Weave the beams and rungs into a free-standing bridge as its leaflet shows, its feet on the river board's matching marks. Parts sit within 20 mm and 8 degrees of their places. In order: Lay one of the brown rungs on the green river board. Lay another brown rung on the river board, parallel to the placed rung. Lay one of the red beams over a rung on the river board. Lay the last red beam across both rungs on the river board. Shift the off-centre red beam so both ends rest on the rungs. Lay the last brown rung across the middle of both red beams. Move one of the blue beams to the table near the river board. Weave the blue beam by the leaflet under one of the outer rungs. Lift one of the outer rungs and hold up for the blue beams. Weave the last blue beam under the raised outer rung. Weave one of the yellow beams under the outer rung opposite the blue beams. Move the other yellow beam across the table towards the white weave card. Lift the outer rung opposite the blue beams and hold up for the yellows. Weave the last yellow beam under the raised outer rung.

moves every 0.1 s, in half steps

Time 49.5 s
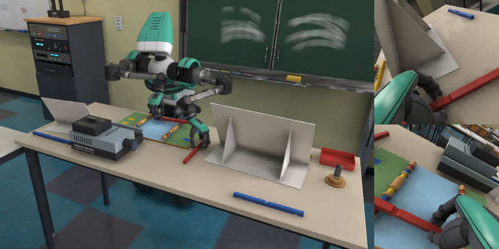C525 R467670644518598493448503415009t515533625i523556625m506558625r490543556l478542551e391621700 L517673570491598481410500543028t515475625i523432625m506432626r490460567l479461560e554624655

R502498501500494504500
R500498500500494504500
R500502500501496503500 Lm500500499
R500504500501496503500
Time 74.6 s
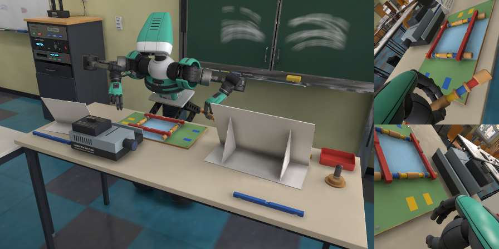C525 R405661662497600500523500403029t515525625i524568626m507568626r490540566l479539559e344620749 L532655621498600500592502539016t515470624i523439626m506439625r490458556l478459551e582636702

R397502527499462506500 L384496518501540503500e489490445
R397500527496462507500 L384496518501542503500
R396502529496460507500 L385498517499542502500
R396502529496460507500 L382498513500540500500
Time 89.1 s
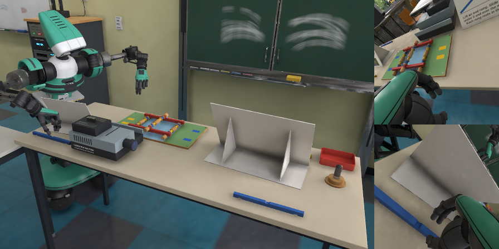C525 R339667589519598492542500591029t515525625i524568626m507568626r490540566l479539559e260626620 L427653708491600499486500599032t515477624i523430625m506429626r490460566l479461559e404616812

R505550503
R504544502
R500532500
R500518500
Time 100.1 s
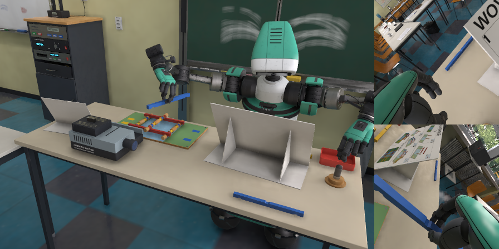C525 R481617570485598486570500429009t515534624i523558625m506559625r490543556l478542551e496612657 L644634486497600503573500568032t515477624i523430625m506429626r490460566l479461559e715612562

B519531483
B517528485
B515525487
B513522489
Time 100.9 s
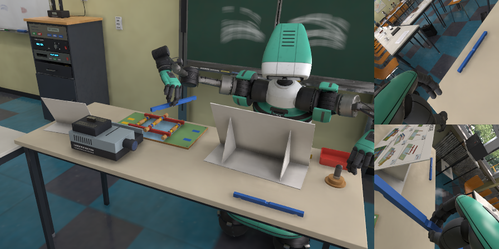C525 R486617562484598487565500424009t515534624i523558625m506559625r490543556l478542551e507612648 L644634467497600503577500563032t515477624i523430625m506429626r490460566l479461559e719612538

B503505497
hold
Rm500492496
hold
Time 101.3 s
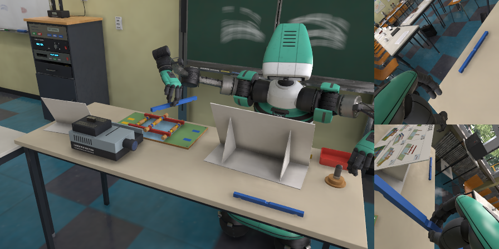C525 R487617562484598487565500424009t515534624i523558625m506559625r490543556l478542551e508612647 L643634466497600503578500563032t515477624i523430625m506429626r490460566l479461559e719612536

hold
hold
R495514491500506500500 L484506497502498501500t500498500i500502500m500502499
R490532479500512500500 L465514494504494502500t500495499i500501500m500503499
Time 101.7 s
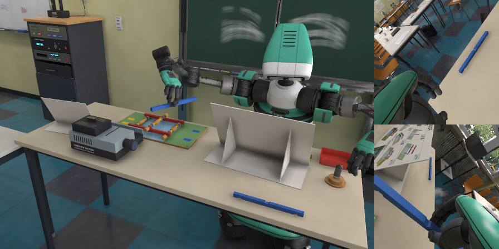C525 R486617561484598487564500423009t515534624i523558625m507558625r490543556l478542551e508612647 L643634466497600504577500563031t515476624i523431625m506430625r490460566l479461559e719612536

R482558464501518498500 L438528490506488501500t500498500m500502500
R476574455501524498500 L420536485506482501500t500496499i500501500m500502500r500500499
R472584448501528498500 L409544486506478501500t501489498i500505499m500505499r500500497l500499498
R473584446499530497500t501516495i499492498 L408546488504474500500t500499500i500499500m500501500r499500500l501500500
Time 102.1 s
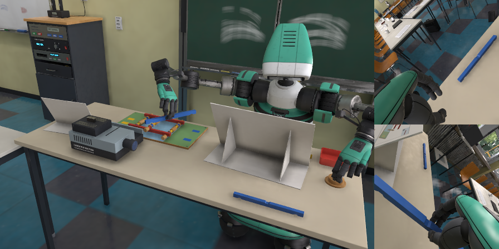C525 R482631553483598490551500414009t515534624i523558625m507558625r490543556l478542551e507616646 L628641463496600508570497571022t516470623i523433625m506434625r490460565l478461559e710610531

R473584446499530497500t502518494i499491497m499491496 L408546492502472501500t499505501i500499500m500498500r500500501e439488474
R473586446498530499500t502519493i499490496m499490495 L408548497501474503500i500498501m500497501l500500501e438486476
R471586446498530499500e501516476 L409548500502476505500t500504501
R471586446498530499500 L411548500503478508500
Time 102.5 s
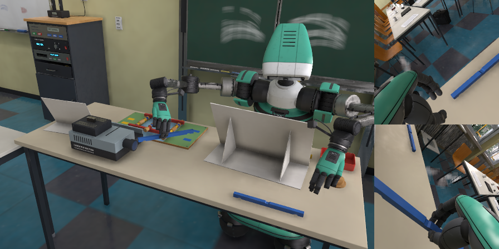C525 R477649542483598494533500406009t515534624i524558625m506558625r490543556l478542551e507620641 L609651462493599510556496583028t515474624i523432625m506432625r490460566l478461559e697608526

R473584446498530499500i498491497 L411546503502480510500
R476580450498528499500 L417544506499482511500
R480562459498522499500 L433536505498484508500
R485542472498516499500 L454524504497488505500
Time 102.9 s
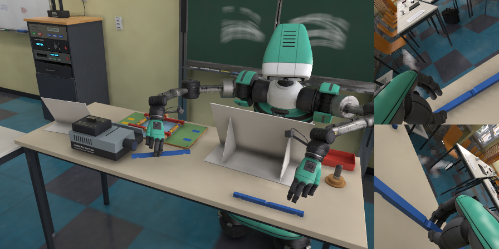C525 R472665533484599497515499401009t515534624i524558625m507558625r490543556l478542551e508624633 L593660463486599509545498589028t515475625i523432625m506432625r490460566l478461559e686610522

R494522486499510502500 L477512502496494503500
Rt502516494i498492497m499492496
Rt501513496i498493498m499493498
hold
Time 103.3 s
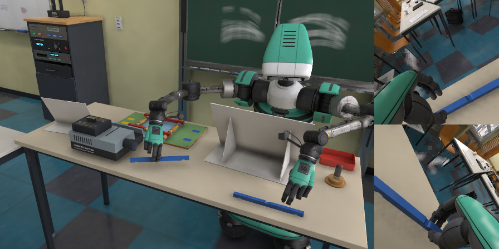C525 R471668531483599497510499401009t515534624i524558625m506558625r490543556l478542551e508625632 L590661463485599507543500590028t515475625i523432625m506432625r490460566l478461559e683610522

Rm500493497
R499504502 L502508501
R499516502501502498500 L504522502
R499526502 L505538503e503506499
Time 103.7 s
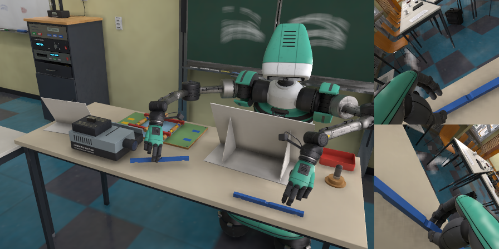C525 R471669531483599497510499401009t515534624i524558626m507558625r490543556l478542551e508626632 L590663463485599507543500590028t515475625i523432625m506432625r490460566l478461559e684611522

R500528500 L504548500
R502524501 L504546502
R502522501 L502538501
R500514500 L501522503
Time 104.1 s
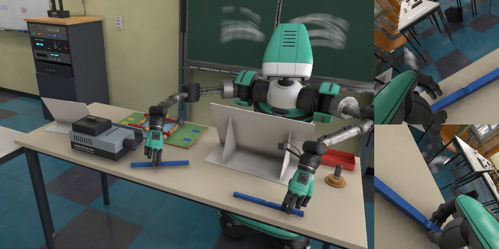C525 R471674531484599498510499400009t515534624i524558626m507558625r490543556l478542551e508628632 L590672463485599507543500590028t515475625i523432625m506432625r490460566l478461559e684613522

R500506500500502500500
hold
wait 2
L500502500
L500504500
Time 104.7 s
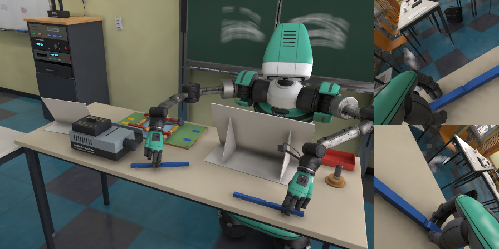C525 R471675531484599498509499400009t515534624i524558626m507558625r490543556l478542551e508628632 L591673463485599507543500590028t515475625i523432625m506432625r490460566l478461559e684614522

L500504500
L500504500
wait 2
Rt501507498i499497499m500497499 Lt500494500i500505500m500504501
Rt500499500i500499500m500499500
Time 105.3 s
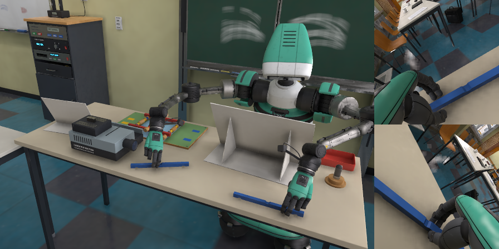C525 R471675531484599498509499400010t515533624i523558626m507558625r490543556l478542551e508628632 L590673463484599507543501590023t515472625i524435626m506434625r490460566l478461559e684614521

Ri500501500m500501500 Lt500494500i500505500m500505500
Rt500499500i500502500m500502500 Lt500495500i500506500m500505500
Rt500499500i500503500m500503500 Lt500495500i500505500m500505500
Rt500498500i500503500m500503500 Lt500495500i500506500m500505500
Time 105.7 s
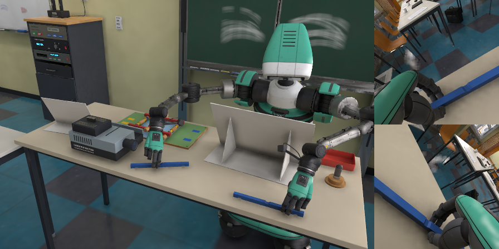C525 R471675531484599498509499400015t515531625i524560626m507561625r490543556l478542551e508628632 L590673463484599507543501590012t515467625i524440626m506440625r490460566l478461559e684614521

Rt500493500i500510500m500508500r500498504l501498502 Lt500500499i500501499m500505500
Rt500494500r500499503l501497503 Lt500492497i499504498m500502499
Ri500505500r500498507l500498505 Lt501484494i499507497m499504497r500500497l501500498
Rr500499505 Lt502478492i498510497m499507496
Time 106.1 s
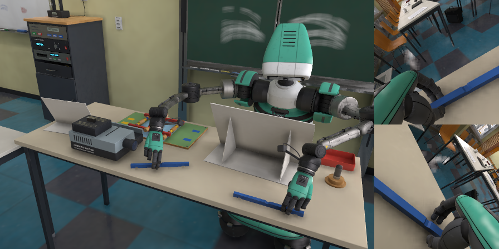C525 R471675531484599498509499400028t515525625i523569626m507568625r490541562l478539555e508628632 L590674463484599507543500590009t515465624i524441625m506441624r490460564l479461558e684614521

Rr500500504 Lr500500497l501500497
Rr500500502l501500502 Lr500500497
R500488500r500500502 L502490501t502481493r500500497l501500498
R500468500l501500502 L502468501r500500497l500500498
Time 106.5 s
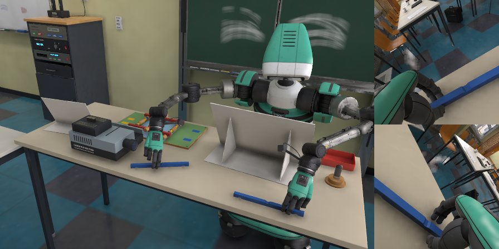C525 R471674531484599498509499400029t514525625i523569626m507568625r490541565l479539558e508628632 L591673463485599507543500590009t515465624i523441626m506441624r490460561l479461555e684614521

R512444493501500498500r500500501l500500502e502474492 L507438495
R533426483503500495500e504466482 L520414487497502496500i499511496r500499497l500500498
R555420469502500492500e508464475 L535402479496504494500
R571428459503500490500 L546400474496504489500l500499498
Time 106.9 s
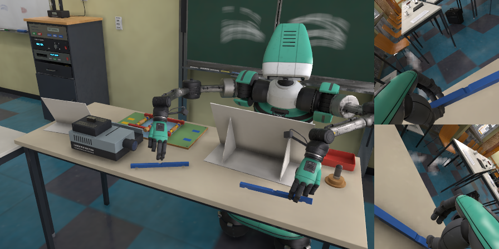C525 R478660527488599499508500400029t514525625i523568626m507568625r490541566l478539560e509622629 L595656460488599506544500590009t515465624i524442625m506441624r490459558l479460553e686609523

R580432455502498492500 L551398469495504488500r499499498
R586438458503496495500 L552402472495506488500
R587438458502492496500 L550402471495506488500e501466512
R591442460501490498500 L550404471495506488500t503481493r500498499l500499499e496466512
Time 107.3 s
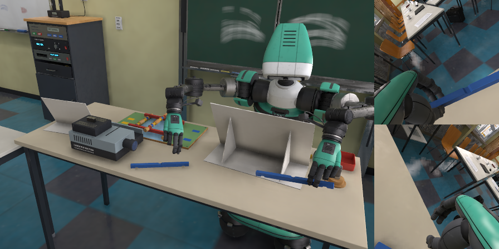C525 R495648518491600500512501401029t514525625i523568626m507568625r490541566l478539560e512617622 L606636454496600502548500588009t515465624i524442625m506441624r490458556l478459552e688603525

R595446462499488502500 L543414477495506491500e493470510
R598450464498488504500 L534436481496504494500
R602458466498488504500e519472471 L521460488497502496500
R604464466498488504500
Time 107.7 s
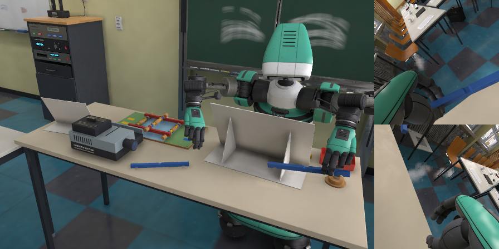C525 R515638511489599498520501402029t514525625i523568626m507568625r490541566l478539560e515612616 L612625451499600500550500587009t515465624i524442625m506441624r490457556l478459551e686599526

R605472467498488504500
R609480469500488504500 L499500502
R610486472497486505500
R613490474497482505500e527484469
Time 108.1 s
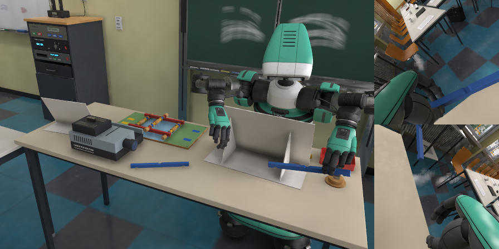C525 R536635504486599496529500404029t514525625i523568626m507568625r490541566l478539560e520609609 L612625451500600500550500587009t515465624i524442625m506441624r490457556l478459551e686599526

R611492474497478505500e530484466
R609492474497474505500e534488463
R596494478496474503500
R572496484497478501500
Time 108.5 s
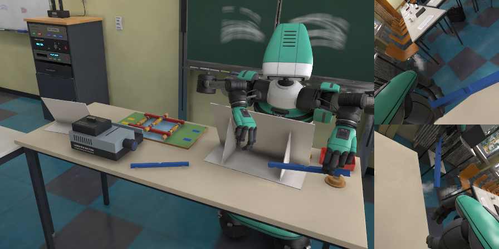C525 R557633499484598492545500411029t514525625i523568626m507568625r490541566l478539560e526606602 L612625451500600500550500587009t515465624i524442625m506441624r490457556l478459551e686599526

R545498491500486500500
R520500496500494500500
hold
R499500502
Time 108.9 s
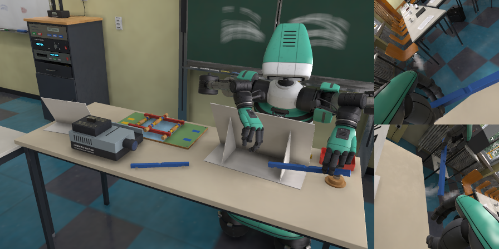C525 R561633498484598491549500413029t514525625i523568626m507568625r490541566l478539560e529607599 L612625451500600500550500587009t515465624i524442625m506441624r490457556l478459551e686599526

hold
hold
B500497500
B499492501
B499486502
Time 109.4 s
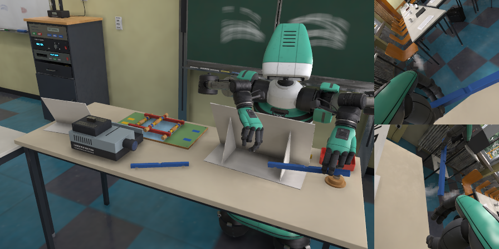C525 R560634499484598491549500413029t514525625i523568626m507568625r490541566l478539560e527607600 L612625451499600500550500587009t515465624i524442625m506441624r490457556l478459551e685599527

B498481503
Lt504481494i497511496 B498475504
B497469505
B497463506
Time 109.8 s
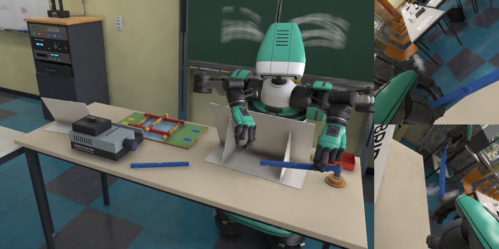C525 R554633504484598491550500413029t514525625i523568626m507568625r490541566l478539560e520607604 L606625456499600500549500587009t515465624i523441626m506441624r490457556l478459551e679599533

B497458506
B496453507
B496448508
B495443509
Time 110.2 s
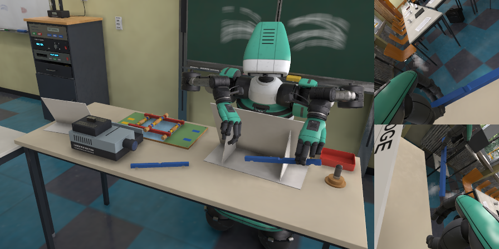C525 R541634512484598491551500414029t514525625i523568626m507568625r490541566l478539560e506607613 L594625466499600500547500588009t515465624i523441626m506441624r490457556l478459551e666599544

B495440509
B495436509
R499498502 B495433510
B495429511
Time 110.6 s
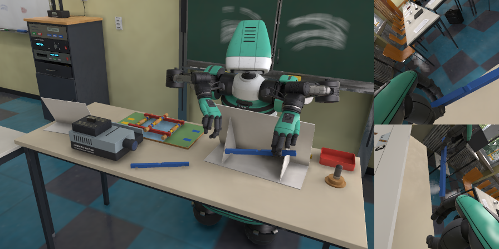C525 R524633524484598490554500416029t514525625i523568626m507568625r490541566l478539560e485607623 L578625479499600500545500589009t515465624i523441626m506441624r490457556l478459551e647599559

B494427511
B494425511
B494424511
B494422512
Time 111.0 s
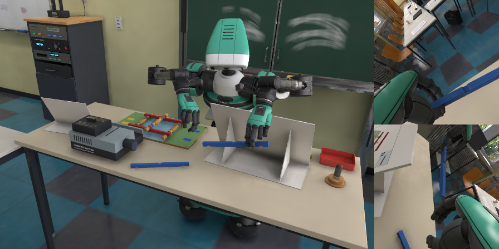C525 R502633537485598490556500417029t514525625i523568626m507568625r490541566l478539560e461607635 L558625494500600500542500591009t515465624i523441626m506441624r490457556l478459551e625599576

B494421512
B493421512
B494422511
B494423511
